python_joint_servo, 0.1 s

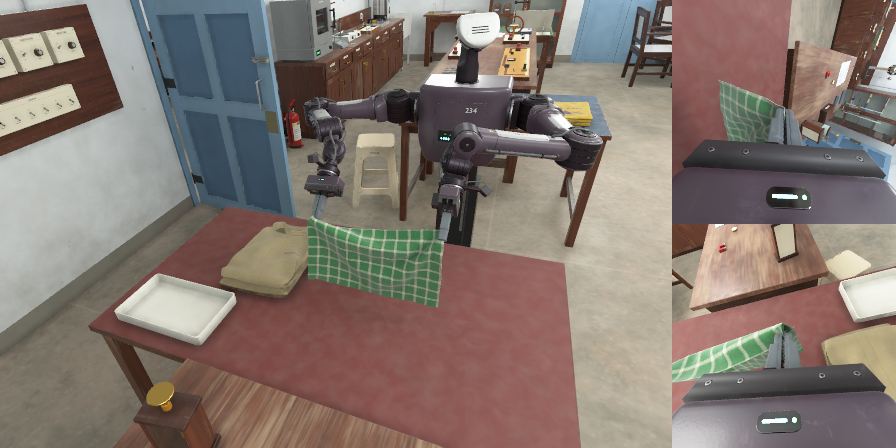R joints 77 77 -71 114 -53 -27 -56, 601 -329 308, 77 0 -64, -9 -99 -11, 2. L joints 90 24 -82 102 -84 -47 73, 599 38 307, 77 0 -64, 64 0 77, 2. Torso joints 775. Base. Camera 1483 148 932, -76 -36 -55, -38 92 -7
right.servo_j([1.347, 1.338, -1.237, 1.989, -0.932, -0.478, -0.980])
right.gripper.move(0.002)
left.servo_j([1.573, 0.413, -1.437, 1.780, -1.473, -0.824, 1.271])
left.gripper.move(0.002)
torso.move(0.775)
base.move(0.000, 0.000, 0.000)

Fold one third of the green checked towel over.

right.servo_j([1.358, 1.337, -1.244, 1.989, -0.939, -0.476, -0.976])
right.gripper.move(0.000)
left.servo_j([1.577, 0.412, -1.437, 1.779, -1.476, -0.820, 1.273])
left.gripper.move(0.000)
torso.move(0.774)
